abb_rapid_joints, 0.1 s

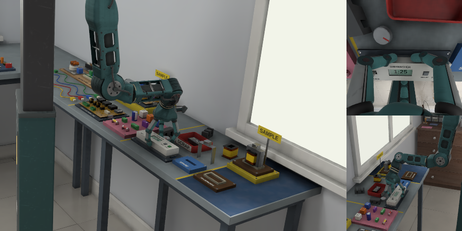R joints -17 0 89 37 -74 112, 365 158 832, -3 0 -100, -17 -99 1, 55, tips 0 -27 148, 22 13 148, -48 28 151. Torso joints 810. Base. Camera -228 -1640 1622, 31 89 -34, 95 -30 10
MoveAbsJ [-17.5,0.1,88.6,37.2,-73.5,111.7], vmax, fine, tool0;
g_MoveTo 55.3;
Set_thumb [0.0,-26.8,147.7];
Set_index [22.4,13.0,147.7];
Set_middle [-47.7,27.5,151.4];
Set_torso [810.0];
Set_base [0.0,0.0,0.0];

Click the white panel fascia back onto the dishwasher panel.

MoveAbsJ [-17.5,-1.1,90.5,37.2,-73.4,111.8], vmax, fine, tool0;
g_MoveTo 40.5;
Set_thumb [0.0,-18.5,144.9];
Set_index [4.1,2.5,138.8];
Set_middle [-4.1,2.3,137.5];
